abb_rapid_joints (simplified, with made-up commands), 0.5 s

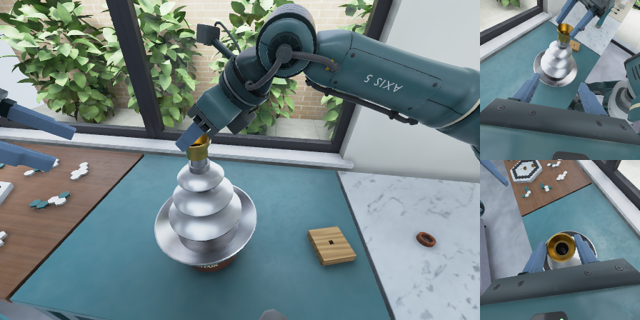R joints 100 15 -74 100 -87 63 14, 413 138 352, 18 68 -71, 97 -25 1, 54. L joints 19 65 36 121 -59 102 -16, 317 312 375, 36 -69 -63, -89 -46 0, 76. Torso joints 421. Base. Head 8 36. Camera 115 12 524, 80 12 -59, 14 -99 0
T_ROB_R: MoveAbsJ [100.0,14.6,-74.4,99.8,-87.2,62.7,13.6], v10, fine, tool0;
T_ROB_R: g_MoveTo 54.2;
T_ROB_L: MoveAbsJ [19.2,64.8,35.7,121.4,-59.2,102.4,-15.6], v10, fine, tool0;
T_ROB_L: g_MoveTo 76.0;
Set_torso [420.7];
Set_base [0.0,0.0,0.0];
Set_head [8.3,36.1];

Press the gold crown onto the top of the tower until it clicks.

T_ROB_R: MoveAbsJ [99.1,14.2,-75.5,99.7,-87.7,62.6,13.6], v30, fine, tool0;
T_ROB_R: g_MoveTo 44.4;
T_ROB_L: MoveAbsJ [19.3,65.0,35.4,121.0,-59.2,102.3,-15.8], v10, fine, tool0;
Set_torso [419.8];
Set_base [-0.2,-0.1,0.0];
Set_head [8.2,36.0];
